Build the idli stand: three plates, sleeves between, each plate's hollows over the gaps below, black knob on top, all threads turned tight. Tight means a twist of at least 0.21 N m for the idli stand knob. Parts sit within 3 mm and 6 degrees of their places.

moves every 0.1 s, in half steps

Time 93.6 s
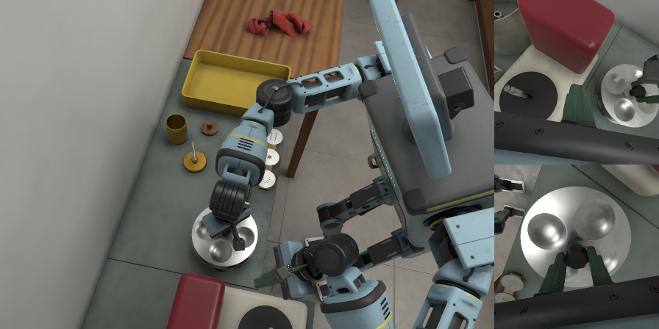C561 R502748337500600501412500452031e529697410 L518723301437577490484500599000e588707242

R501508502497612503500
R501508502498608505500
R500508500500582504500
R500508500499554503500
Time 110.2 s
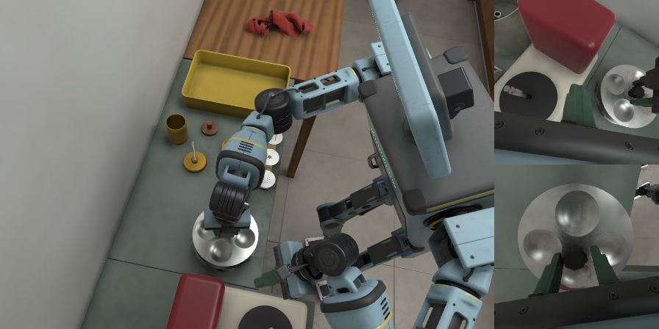C561 R503749337501600499598499518041e529705410 L518723301437577490484500599000e588707242

R498500501502386499500
R500500500501384497500
R500500500503384497500
R498498501502384499500
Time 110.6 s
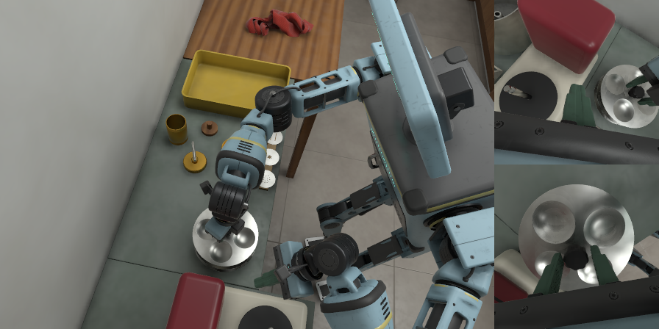C561 R502749338501600501550499587041e529703409 L518723301437577490484500599000e588707242

R500498500502384499500
R498500501501384497500
R500500500501384497500
R500500500502384499500
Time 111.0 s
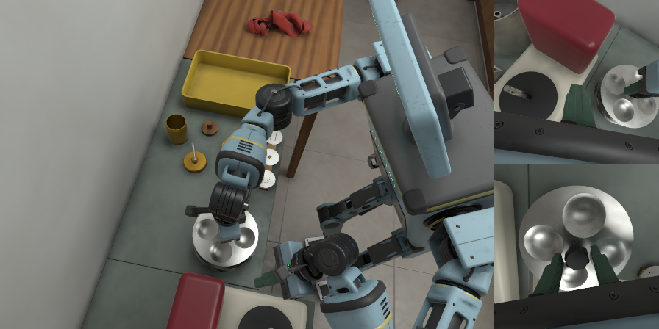C561 R502749338501600501466499594041e529701410 L518723301437577490484500599000e588707242

R500498500502386499500
R498498501503386497500
R498500501503384497500
R499500498501384497500
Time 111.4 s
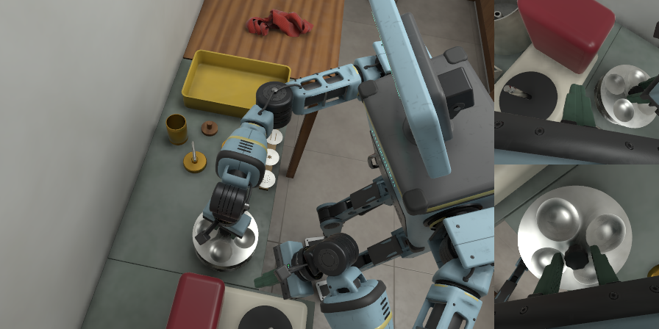C561 R502749338500600502411499545041e529699410 L518723301437577490484500599000e588707242

R499500498502384499500
R500500500502384499500
R500498500501384497500
R500498500501384497500
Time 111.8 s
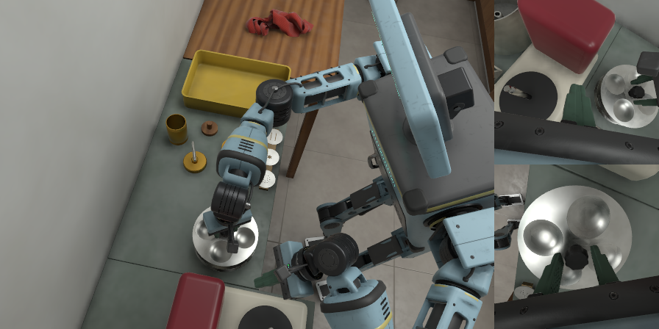C561 R502749337499600500413499451041e528698411 L518723301437577490484500599000e588707242

R500500500501384497500
R500500500502384499500
R500500500502386499500
R500500500504384498500
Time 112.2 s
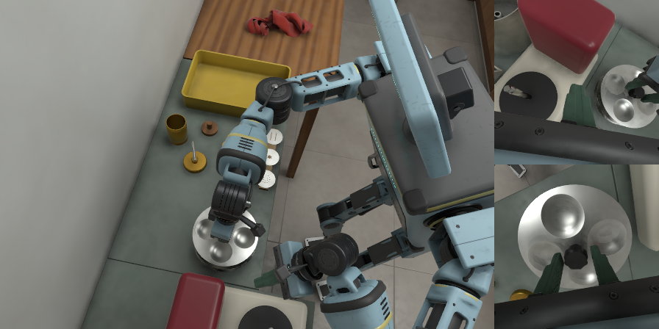C561 R502749337499600499481499402041e528697412 L518723301437577490484500599000e588707242

R500500500503384497500
R500498500501384497500
R500498500502384499500
R500500500502392499479
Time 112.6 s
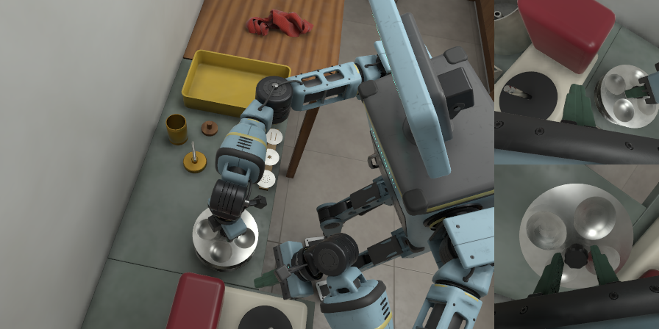C561 R502749338500600499563499423041e528696412 L518723301437577490484500599000e588707242

R500500500502432499500
hold
hold
hold
hold
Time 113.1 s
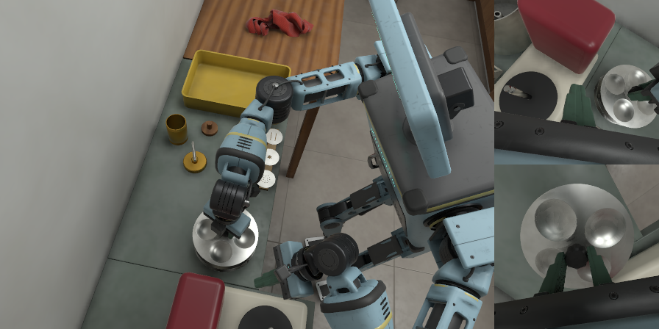C561 R502749338500600499583499445031e528696412 L518723301437577490484500599000e588707242

R500502500500548500500
R499504498498596501500
R499504498498614501500
R499506498497616503500
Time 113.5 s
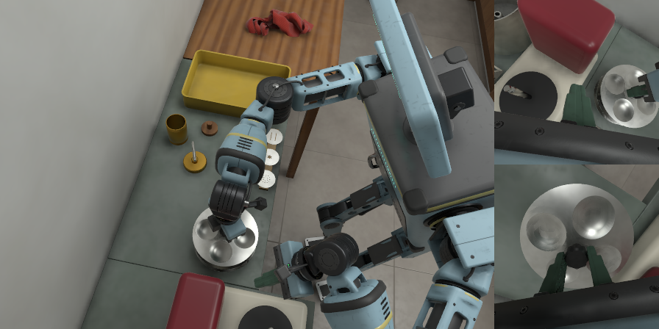C561 R502749338500600499541499409031e528696411 L518723301437577490484500599000e588707242

R499506498497616503500
R499506498497616503500
R499506498497616503500
R499506498495616504500
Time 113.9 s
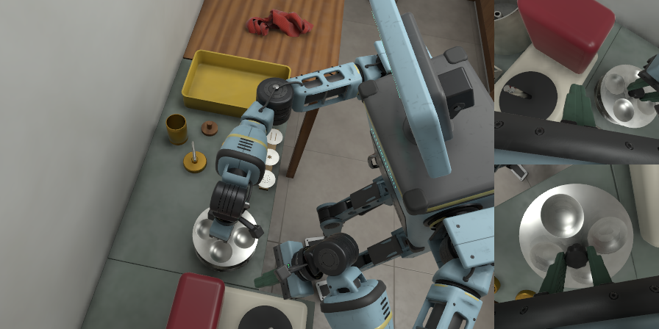C561 R502749338500600501457501410031e528697410 L518723301437577490484500599000e588707242

R499506498495616504500e499516503
R499506498495616504500
R499506498498616505500
R499506498498616505500
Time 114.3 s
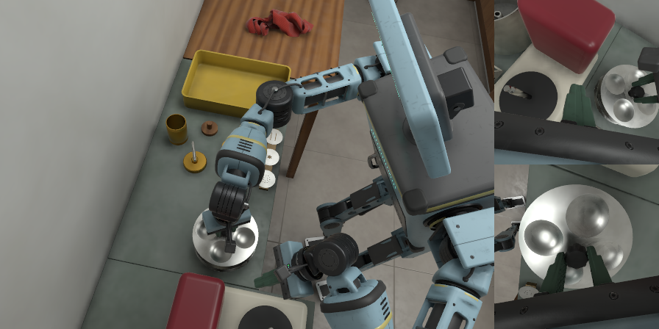C561 R502749338501600501403501474031e529698410 L518723301437577490484500599000e588707242

R499506498498616505500
R499506498499616507500
R499506498499616507500
R500506500499616507500
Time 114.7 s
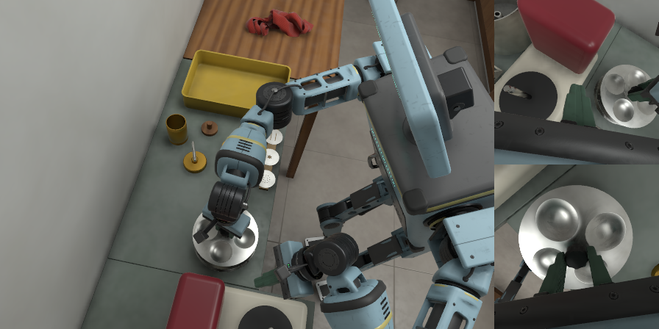C561 R502749338502600501418501557031e529700410 L518723301437577490484500599000e588707242

R500506500500616506500
R500506500502616504500
R502506499502616504500
R502506499502616504500
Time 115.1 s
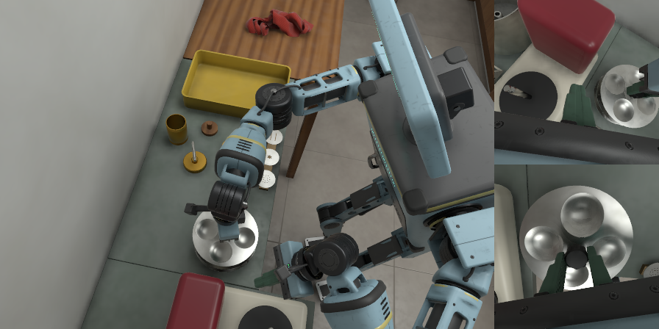C561 R502749338502600500491500600031e529701410 L518723301437577490484500599000e588707242

R502506499502616504500
R502506499501616502500
R502506499499616503500e502520495
R502506499499616503500
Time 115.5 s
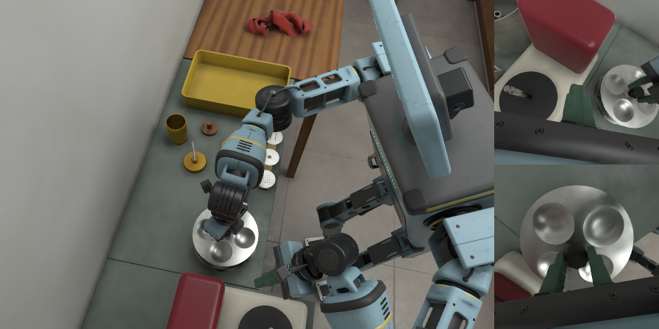C561 R502749338502600500570499571031e529703409 L518723301437577490484500599000e588707242

R502508499499616503500
R502508499499608503510
R502508499499568503500
R502506499499524503500
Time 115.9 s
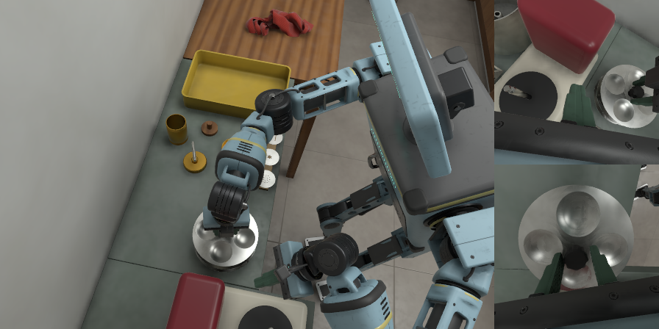C561 R502749338502600500599498510039e530706409 L518723301437577490484500599000e588707242

hold
hold
hold
R500500500502452499500
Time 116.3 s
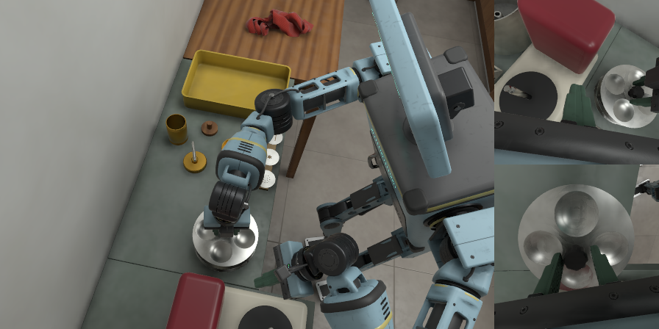C561 R502750338501600499600499505041e529706410 L518723301437577490484500599000e588707242

R500500500502404499500
R500500500501386497500
R500500500501386497500
R500500500501384497500
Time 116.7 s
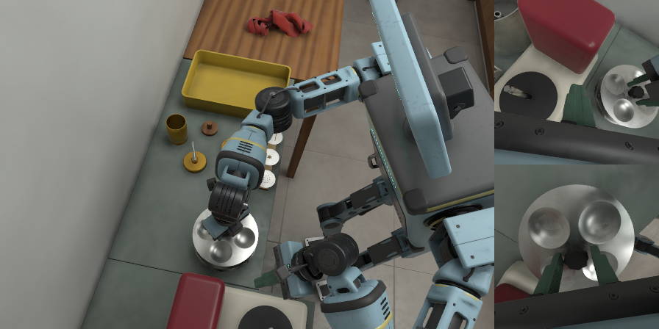C561 R502750338501600500567499574041e529703409 L518723301437577490484500599000e588707242

R500498500502384499500
R498498501502384499500
R500500500501384497500
R498500501501384497500
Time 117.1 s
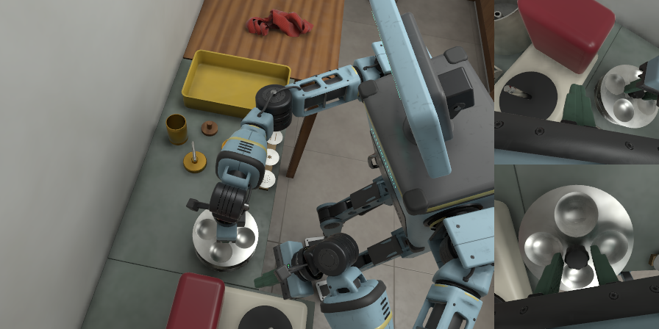C561 R502750338501600501486499599041e529701409 L518723301437577490484500599000e588707242

R498500501502384499500
R500498500502384499500
R500498500501384497500
R500500500501384497500
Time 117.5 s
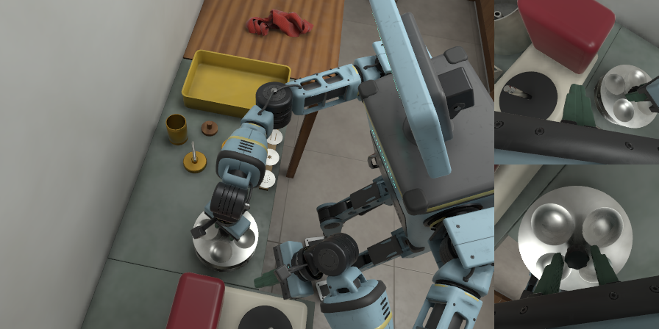C561 R502749338500600501415499553041e529700410 L518723301437577490484500599000e588707242

R500500500502384499500
R499500498502384499500
R499500498504386498500
R500500500503386497500
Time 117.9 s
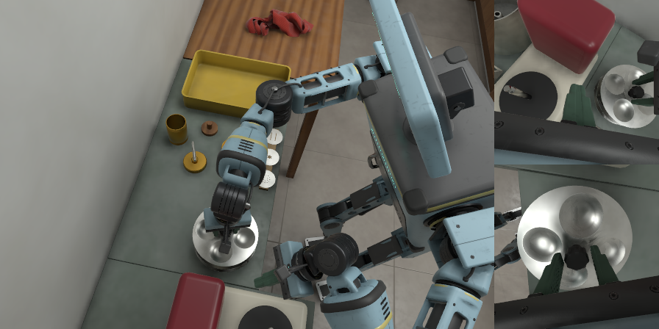C561 R502749337499600501405499470041e528698410 L518723301437577490484500599000e588707242

R500498500501384497500
R498498501501384497500
R500500500502384499500
R500500500502384499500
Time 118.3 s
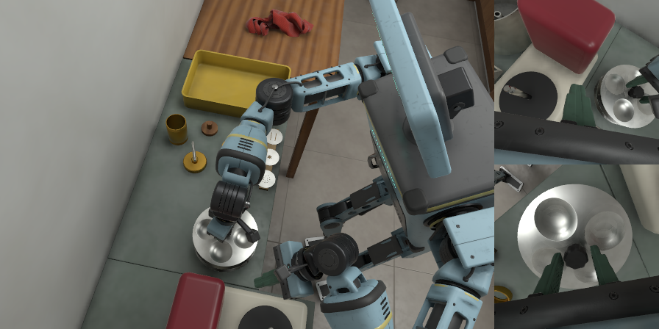C561 R502749337499600499461499408041e528697411 L518723301437577490484500599000e588707242

R500500500501384497500
R500500500503384497500
R500500500504384498500
R500498500502384499500
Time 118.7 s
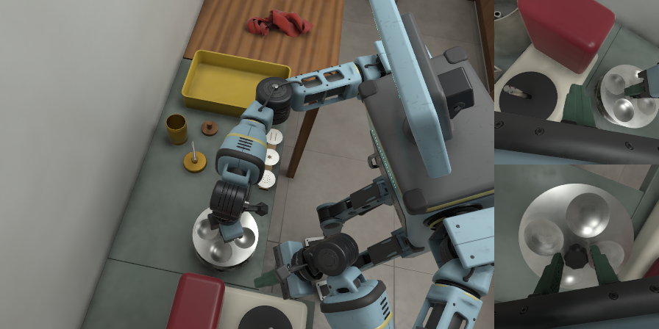C561 R502749337500600499546499411041e528696411 L518723301437577490484500599000e588707242

R500498500502392499479
R500500500502434499500
R502500499500476500500
hold
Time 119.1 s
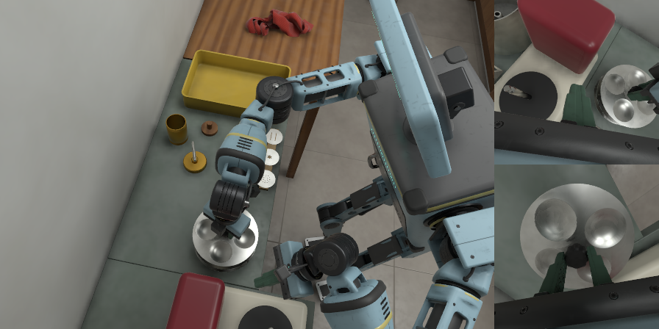C561 R502749338500600499584500446031e528696412 L518723301437577490484500599000e588707242

hold
hold
R500502500500548500500
R500504500498596501500
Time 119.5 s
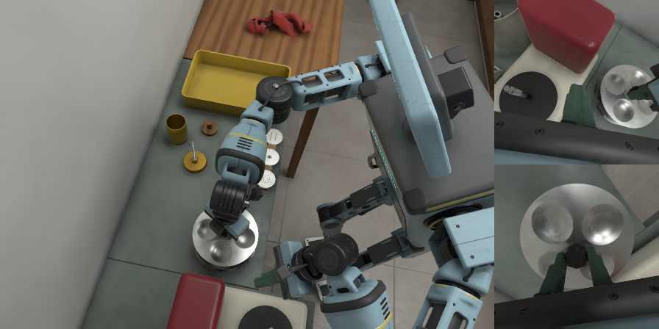C561 R502749338500600499568499427031e528696411 L518723301437577490484500599000e588707242

R500504500496614502500
R500506500496616502500
R500506500497618503500
R500506500497618503500
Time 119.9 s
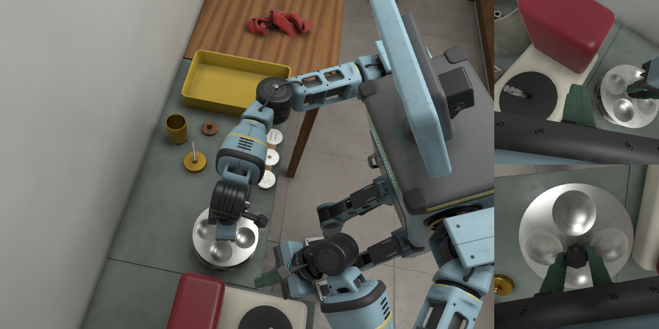C561 R502749338499600500489500401031e528696411 L518723301437577490484500599000e588707242

R499506498497616503500
R499506498496616502500
R499506498497616503500
R499506498497618503500e502514504
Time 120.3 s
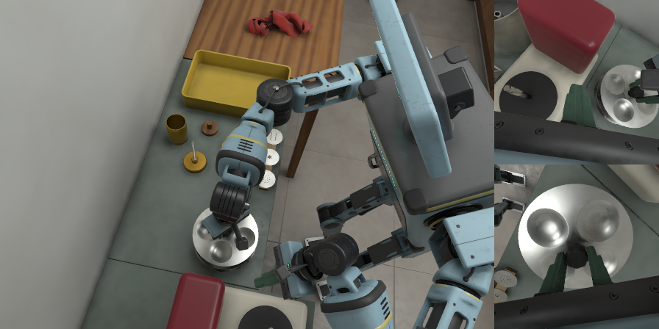C561 R502749338500600501417501444031e529697410 L518723301437577490484500599000e588707242

R499506498495618504500
R499506498496616506500
R499506498496616506500
R499506498496618506500
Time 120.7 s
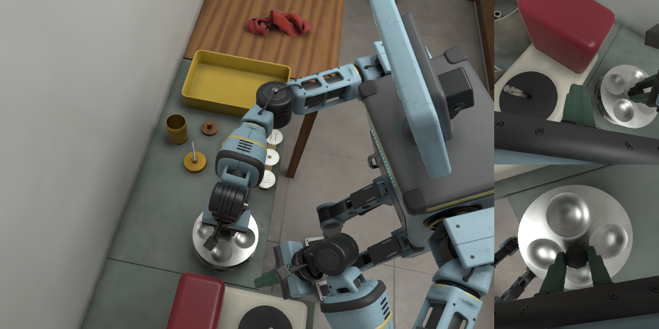C561 R502749338501600501404501528031e529699410 L518723301437577490484500599000e588707242

R499506498498618505500
R499506498499616507500
R499506498500616506500
R500506500500616506500
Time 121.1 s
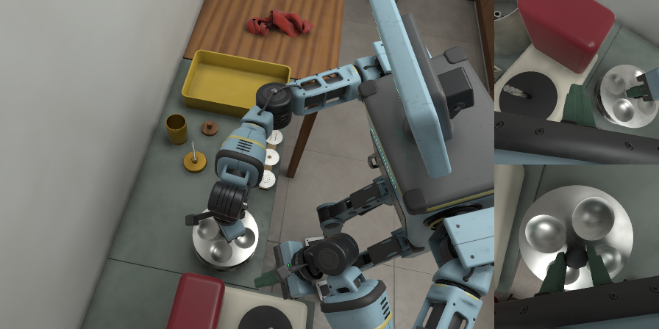C561 R502749338502600500460500591031e529700410 L518723301437577490484500599000e588707242

R500506500500616504500
R500506500502616504500
R502506499502618504500e503518492
R502508499502618504500
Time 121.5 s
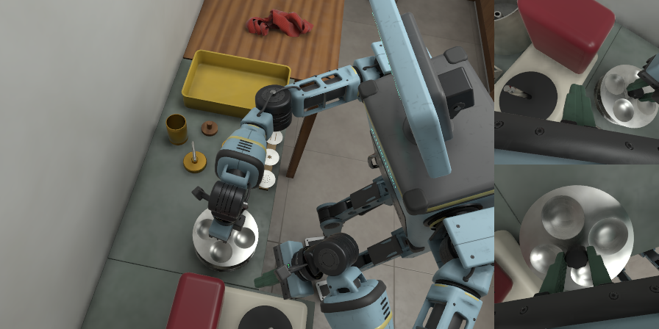C561 R502749338501600500544500590031e529702410 L518723301437577490484500599000e588707242

R502508499501616502500
R502508499499612503500
R502508499499586503500
R498500501501458497500
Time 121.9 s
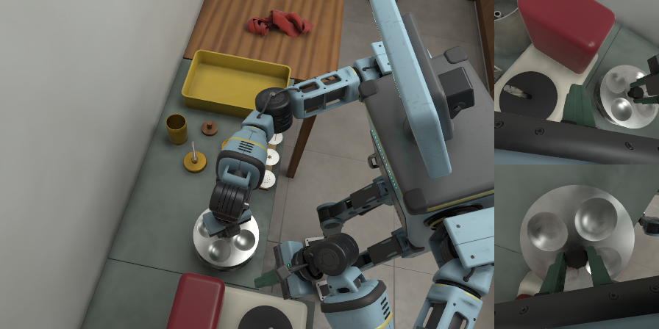C561 R503749337501600500588499547031e529704409 L518723301437577490484500599000e588707242

hold
R500500500499458498500
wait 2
R502502499
R502508499
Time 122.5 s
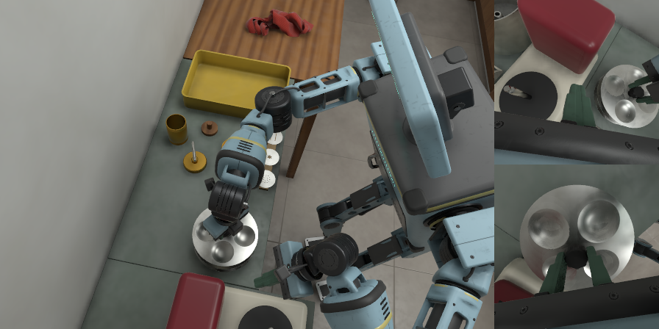C561 R502749338501600500571499570031e529703410 L518723301437577490484500599000e588707242

R502514499500508500500
R502518499500524500500
R502520499500536500500
R502522499499540498500
